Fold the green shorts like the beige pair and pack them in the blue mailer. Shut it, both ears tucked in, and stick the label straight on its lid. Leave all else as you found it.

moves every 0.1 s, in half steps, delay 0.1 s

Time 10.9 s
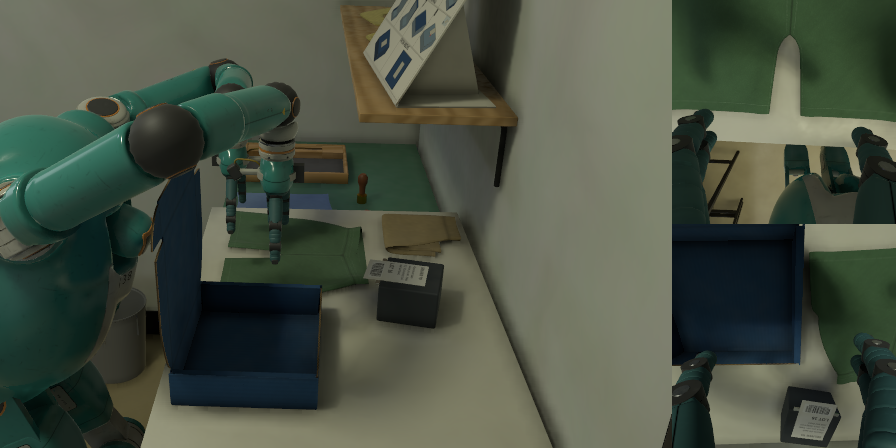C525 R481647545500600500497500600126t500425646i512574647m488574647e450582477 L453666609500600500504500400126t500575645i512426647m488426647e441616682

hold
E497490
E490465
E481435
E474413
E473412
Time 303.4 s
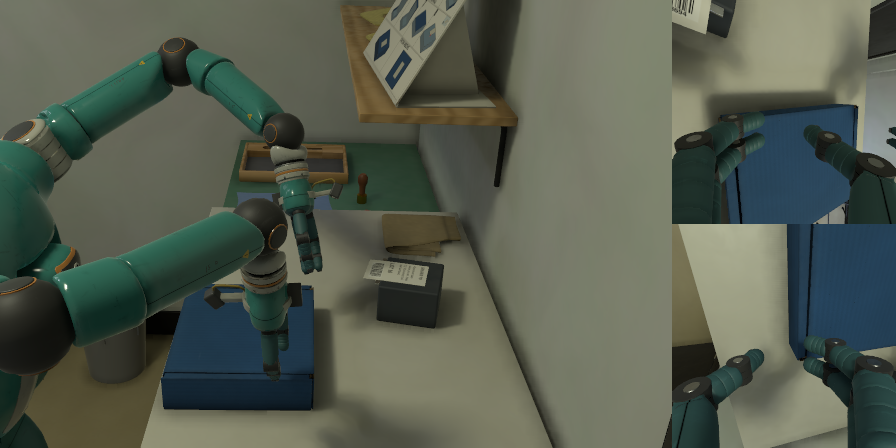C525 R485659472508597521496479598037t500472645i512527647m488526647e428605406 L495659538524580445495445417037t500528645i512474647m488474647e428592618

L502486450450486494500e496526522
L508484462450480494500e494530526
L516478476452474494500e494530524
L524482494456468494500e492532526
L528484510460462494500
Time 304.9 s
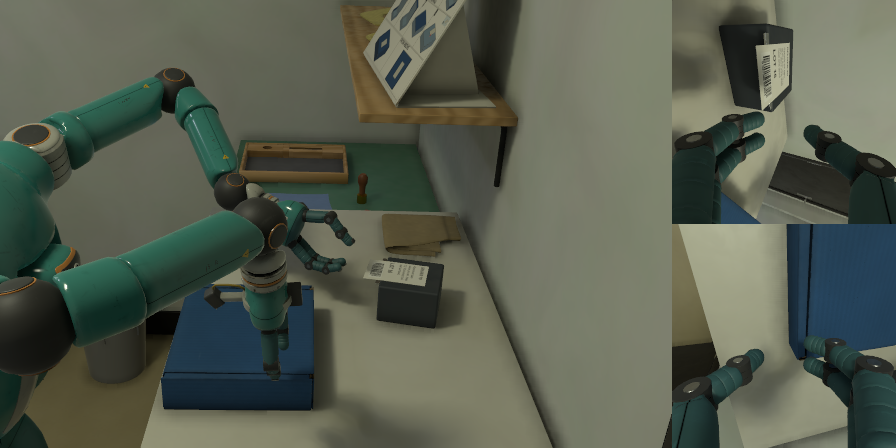C525 R485659472508597521496479598037t500472645i512527647m488526647e428605406 L508663561589534470533406490037t500528645i512474647m488474647e420611635

L490522534502484506500
L496512520502490504500
L498506508
hold
hold
hold
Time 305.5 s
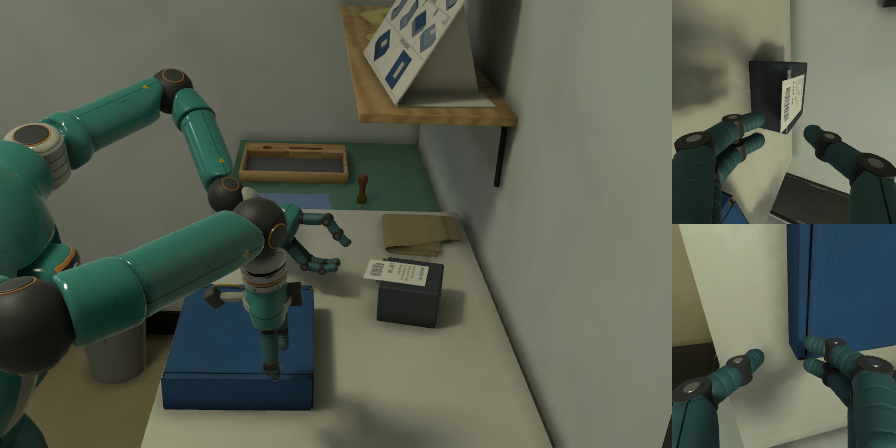C525 R485659472508597521496479598037t500472645i512527647m488526647e428605406 L507666567590537478536407492037t500528645i512474647m488474647e419611636

hold
hold
L502498500
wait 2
L506506498500498500500
L514512496
L518514496500498500500
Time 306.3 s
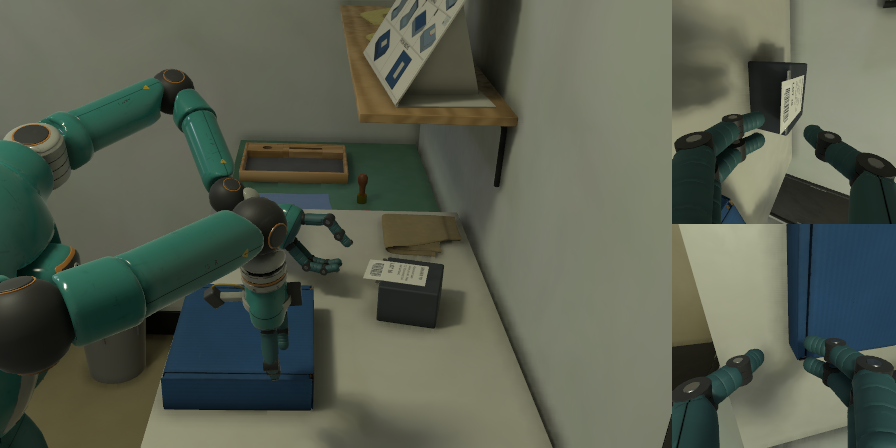C525 R485659472508597521496479598037t500472645i512527647m488526647e428605406 L508667566590537479536407492037t500528645i512474647m488474647e421612635

L520514496
L524514494500498500500
L526512496
L528510494
L528506494
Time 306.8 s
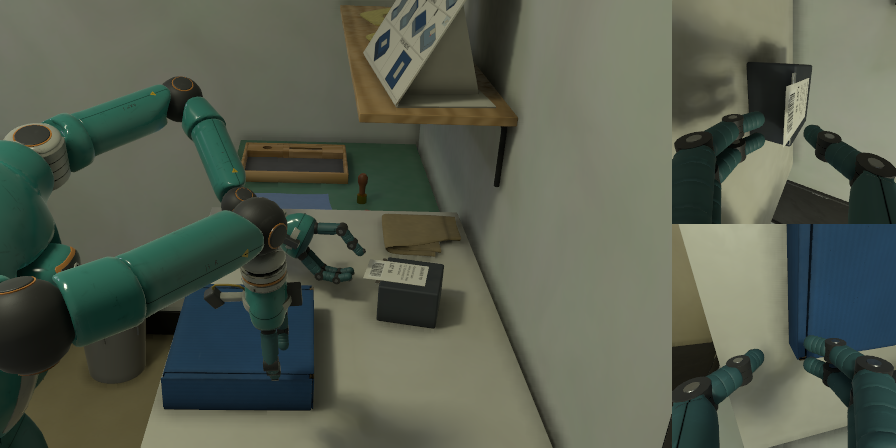C525 R485659472508597521496479598037t500472645i512527647m488526647e428605406 L515671565591537480536407492037t500528645i512474647m488474647e425615631

L526504494
L524504496
L522504496
L520502496
hold
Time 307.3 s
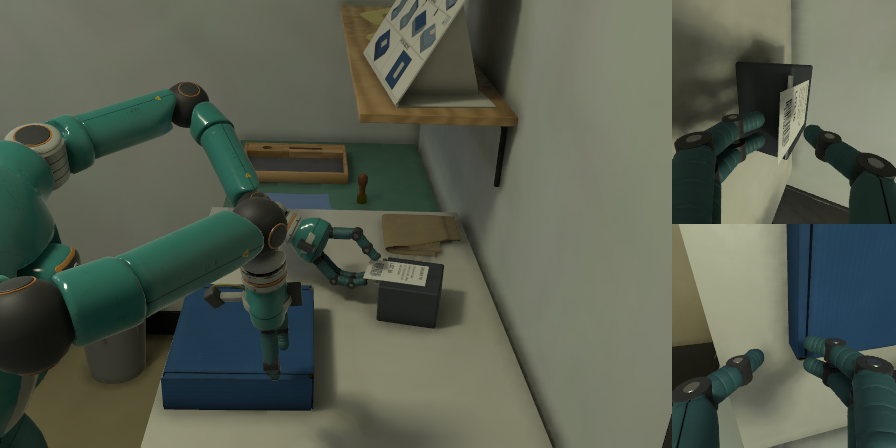C525 R485659472508597521496479598037t500472645i512527647m488526647e428605406 L522672564591537480537407492037t500528645i512474647m488474647e429616628

hold
hold
L500500500
Lt500496500i500504500m500505500
Li500505500m500506500
Lt500496501i500505500m500506500
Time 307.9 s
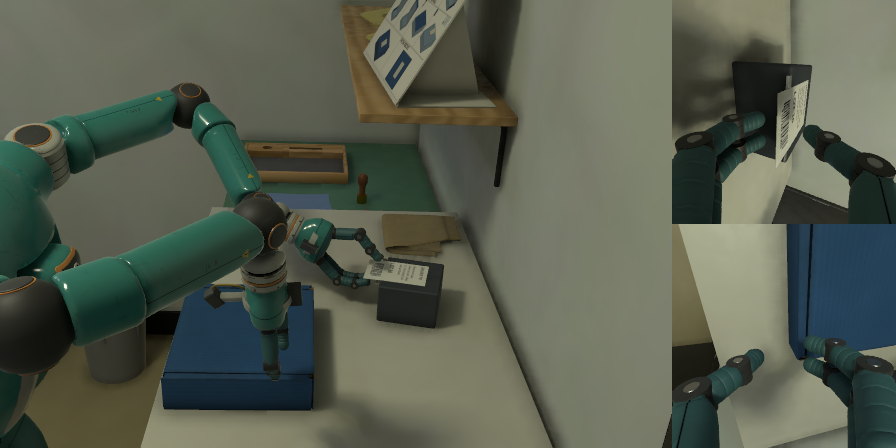C525 R485659472508597521496479598037t500472645i512527647m488526647e428605406 L522672564591537480536407492032t500525645i512476647m488477647e429616627

Lt500496501i500505500m500506500
Lt500495500i500505500m500506500
Lt500494500i500505500m500506500
Lt500494500i500505500m500506500
Lt500494500i500505500m500506500
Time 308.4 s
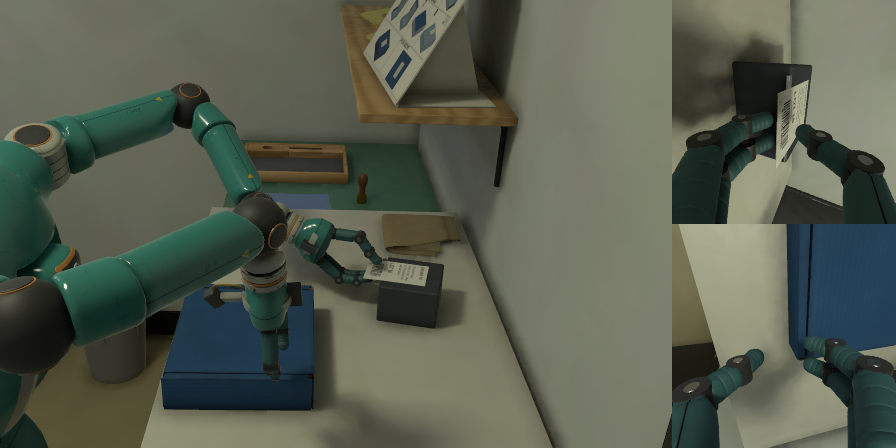C525 R485659472508597521496479598037t500472645i512527647m488526647e428605406 L522672564591537480536407492017t500518646i512483647m488485647e429616627

Lt500494500i500505500m500506500
Lt500494500i500505500m500506500
Lt500494500i500505500m500506500
Lt500494500i500506500m500506500
Lt500494500i500506500
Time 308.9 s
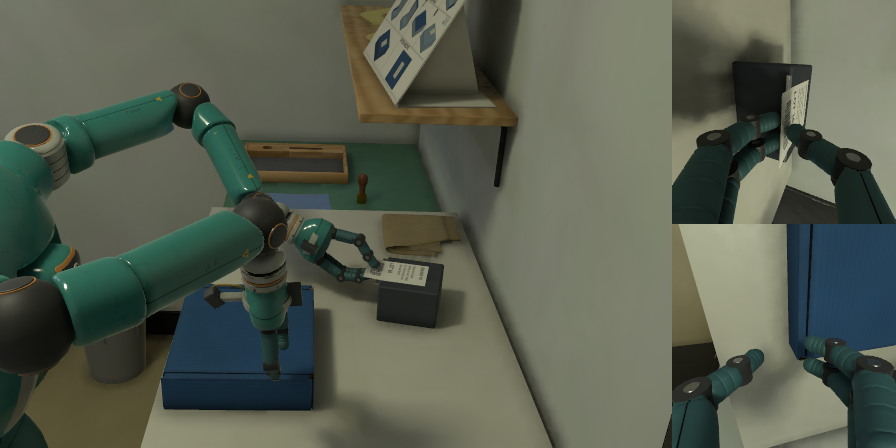C525 R485659472508597521496479598037t500472645i512527647m488526647e428605406 L522672564591537480536407492001t500509646i512490647m488493647e429616627

Lt500499499i500506499m500502499
Lt500496498i500502499m500505498
Lt500493496i500503498m500508496
Lt500488494i500505497m500510495
Li500506497
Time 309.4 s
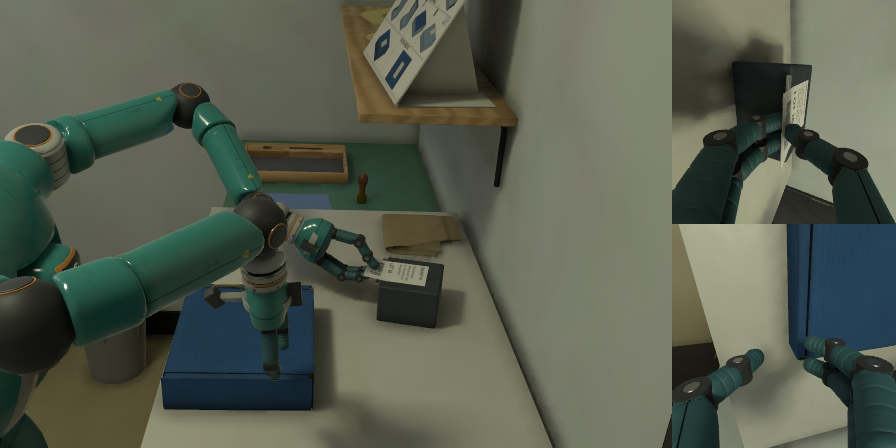C525 R485659472508597521496479598037t500472645i512527647m488526647e428605406 L522672564591537480536407492000t500508645i512494646m488495647e429616627

hold
Lm500510496
hold
L500498500
L502492500
L502488500
L502488500
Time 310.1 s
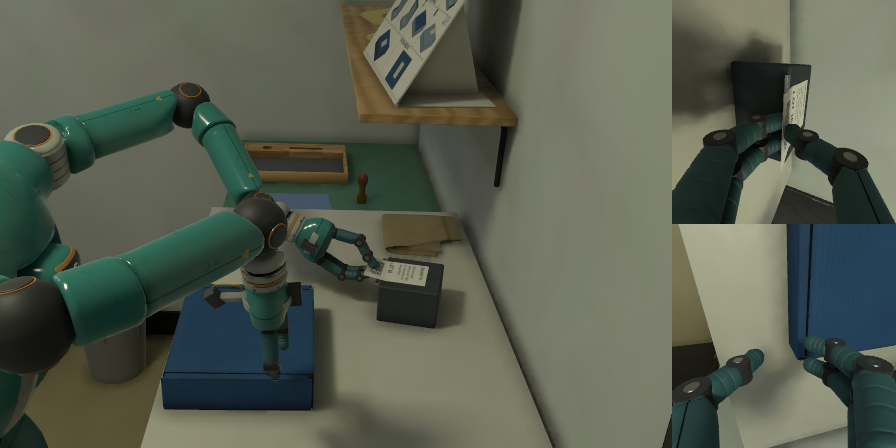C525 R485659472508597521496479598037t500472645i512527647m488526647e429605406 L522671564591537480536407492000t500508645i512494646m488495647e429616627

L502490500
L504490500
L504490498
L504488498
L504490498
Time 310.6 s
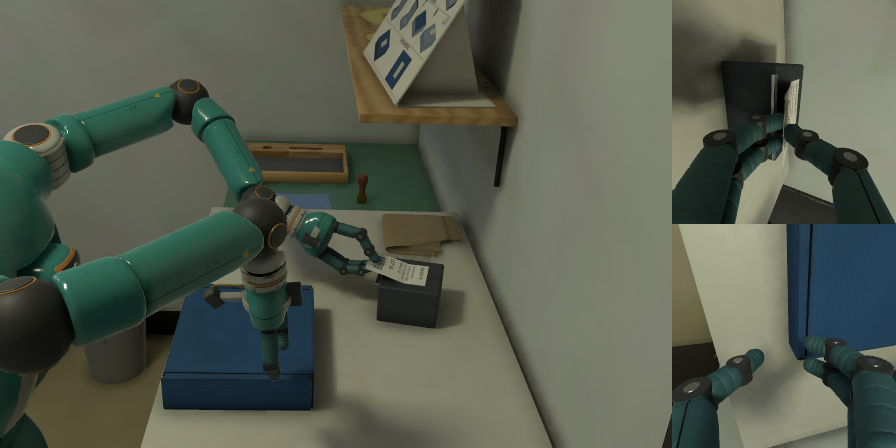C525 R485659472508597521496479598037t500472645i512527647m488526647e428605406 L523668563591537480536407492000t500508645i512494646m488495647e429613627

L504490500
L502490500
L502488500
L502488498
L504488500
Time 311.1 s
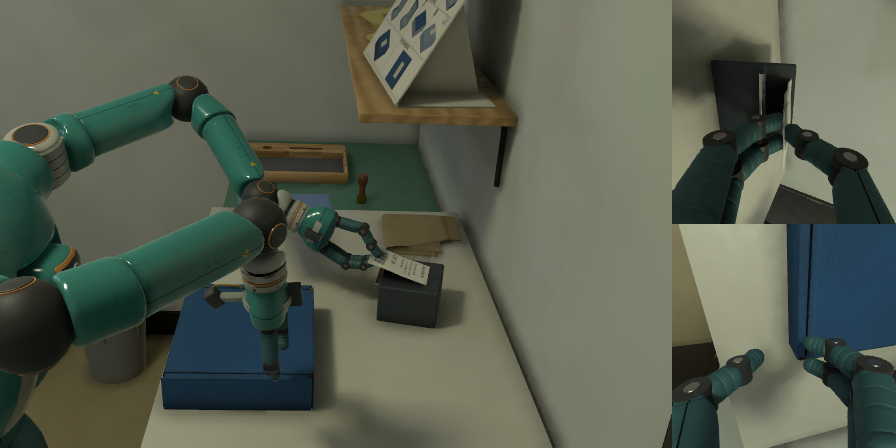C525 R485659472508597521496479598037t500472645i512527647m488526647e428605406 L524665563591537480536407492000t500508645i512494646m488496647e429612627

L504490500
L502490500
L502490500
L502490500
L504488500
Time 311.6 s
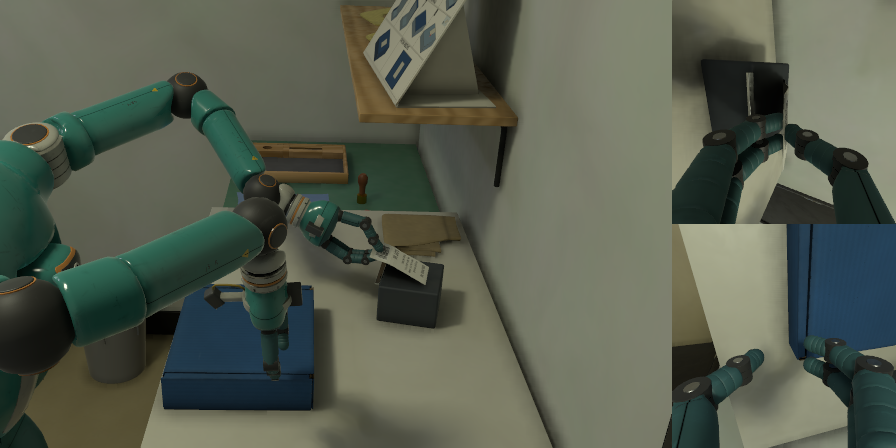C525 R485659472508597521496479598037t500472645i512527647m488526647e428605406 L524662563591537480536407492000t500508645i512494646m488496647e428610627

L504488500
L502490500
L502492500
hold
hold
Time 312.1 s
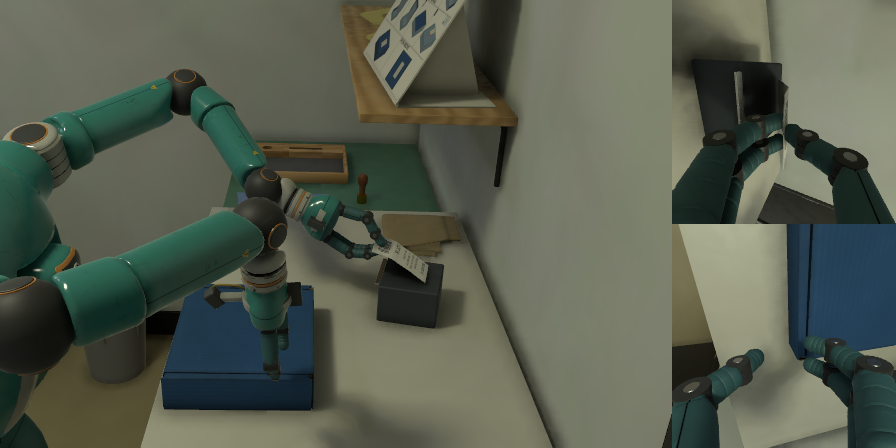C525 R485659472508597521496479598037t500472645i512527647m488526647e428605406 L525659563591537480536407492000t500508645i512494646m488496647e428608626

hold
R510496490 L488490490
R520494480 L476480482
R522494476 L472478478
R524494478 L474484476
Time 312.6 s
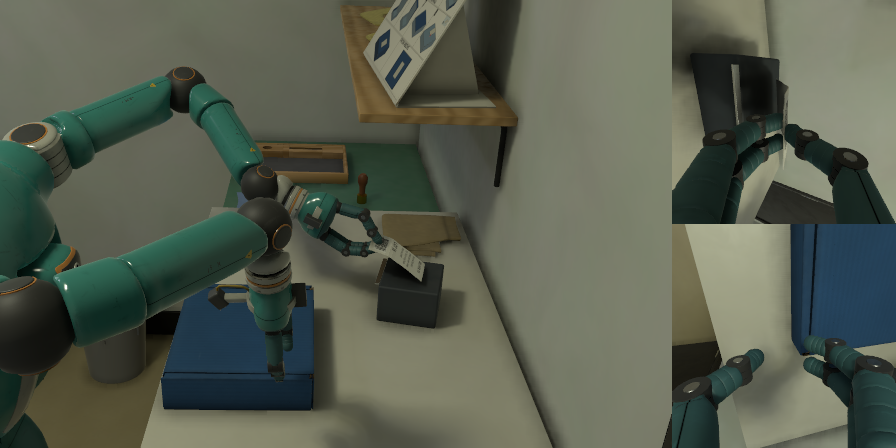C525 R487659470508597521496479598037t500472645i512527647m488526647e429605406 L523657561591537480536407492000t500508645i512494646m488496647e428607627

R524492478 L476490470
R524492476 L478498466
R526494476 L478500464
R528494478 L478500460
R526492478e504494508 L478500454500500502500
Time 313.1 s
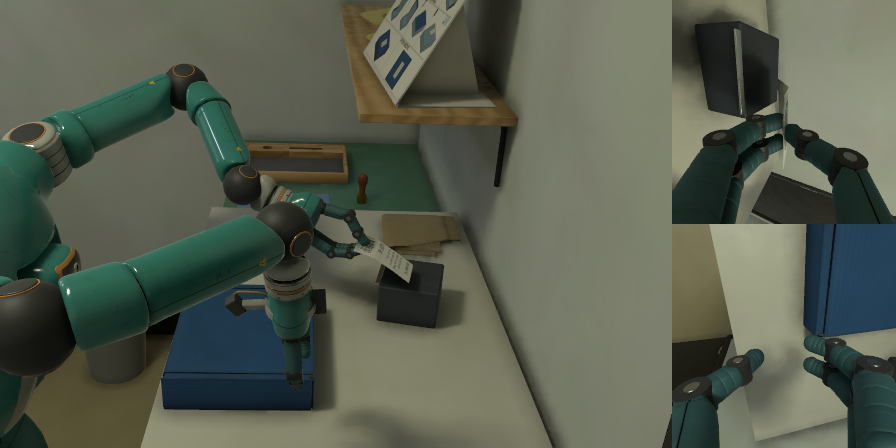C525 R495657463507597522496479598037t500472645i512527647m488526647e430606407 L515655552591537480536407492000t500508645i512494646m488496647e430605623

R526494480 L478500450
R526494484 L477500446
R524498486 L479502442
R522496488 L479500438500502502500i500505498m500510495
R520498492 L477500436
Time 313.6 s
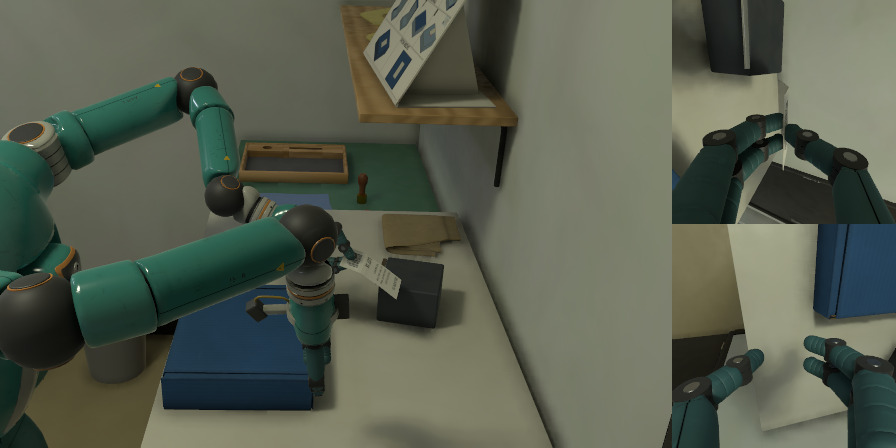C525 R501655458507597521496479598037t500472645i512527647m488526647e432606410 L509655537590538480537408492000t500508645i512494646m488496647e437605613

R518500498500502500500 L477500436e525492448
R516500500498504500500 L479500436
R516500502496506502500 L479500436
R516500502494508502500 L479502438502500502500
R514500504492508502500 L481500442
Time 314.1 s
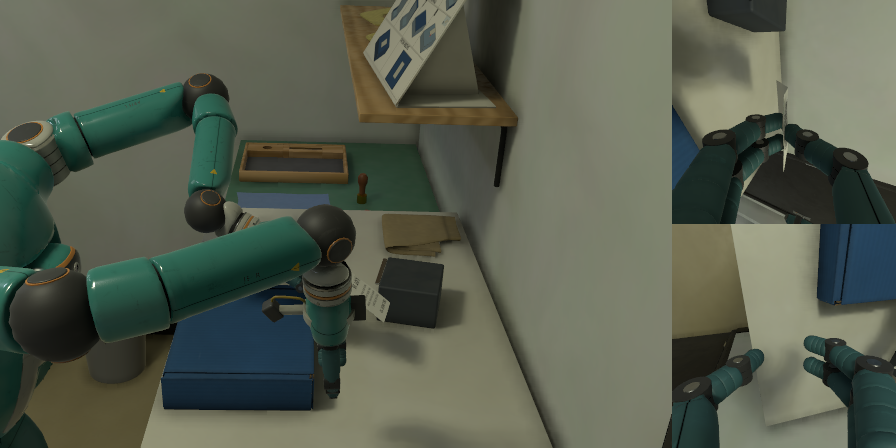C525 R506655457507598519499481598037t500472645i512527647m488526647e435606415 L503655519590539480538408492000t500508645i512493646m488496646e444605598

R512500504492510504500 L479498444
R512500506490512504500 L479502448
R510502506490512504500 L482504452
R508502508490512504500 L482506456
R508502508490512504500 L482506458
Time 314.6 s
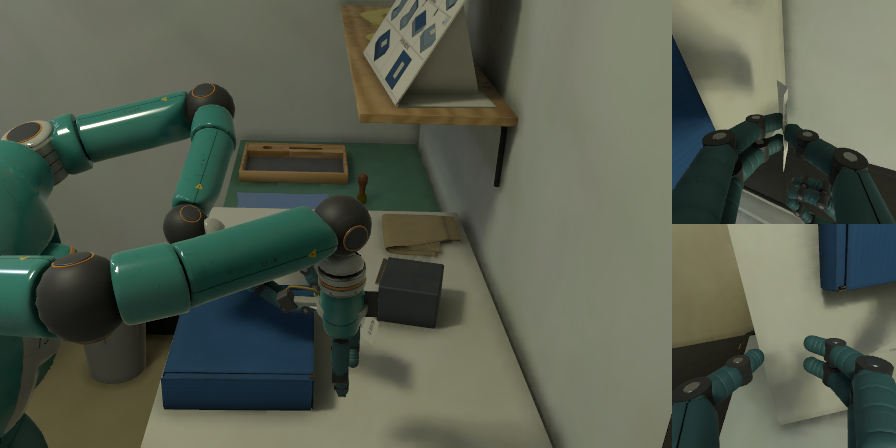C525 R509655458505599510510489599037t500472645i512527647m488526647e439606423 L498655505590540480538408491000t500508645i512493646m488496646e447606584

R506502508492514504500 L484506460
R504504510492514506500 L486508462
R504502510490512506500 L486508464
R504502510490510504500 L486508468e502502466
L492506480e500498478
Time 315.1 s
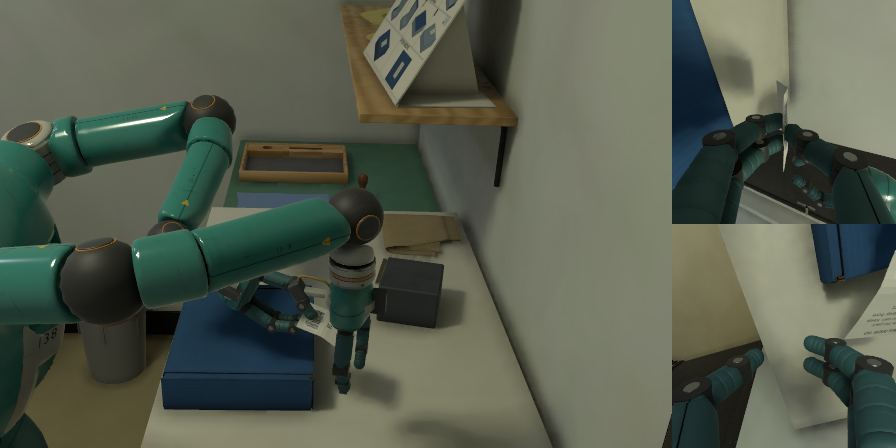C525 R511656460501600502521498598037t500472645i512527647m488526647e442605430 L494657495590539480538408491000t500508645i512493646m488496646e448607576

L498502492
R500500500
hold
hold
hold
